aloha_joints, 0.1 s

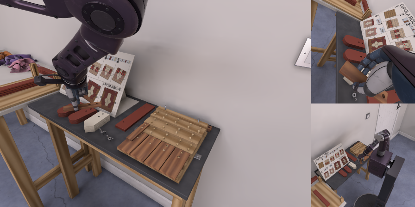R joints 76 75 -124 132 20 -29 49, 323 -185 160, -1 0 -100, 72 69 0, 22, tips 12 21 104, 20 55 105, 5 55 105, -9 36 47, -18 35 43. Torso joints 836. Base. Camera -57 -604 475, 82 29 -50, 36 -93 6
[1.319, 1.310, -2.161, 2.307, 0.347, -0.509, 0.851, 0.27, 0.012, 0.021, 0.104, 0.020, 0.055, 0.105, 0.005, 0.055, 0.105, -0.009, 0.036, 0.047, -0.018, 0.035, 0.043, 0.836, 0.000, 0.000, 0.000]

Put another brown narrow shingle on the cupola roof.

[1.428, 1.440, -2.256, 2.238, 0.760, -0.338, 0.298, 0.09, 0.013, 0.032, 0.101, 0.019, 0.050, 0.104, 0.005, 0.049, 0.103, -0.009, 0.036, 0.047, -0.018, 0.035, 0.043, 0.836, 0.000, 0.000, 0.000]
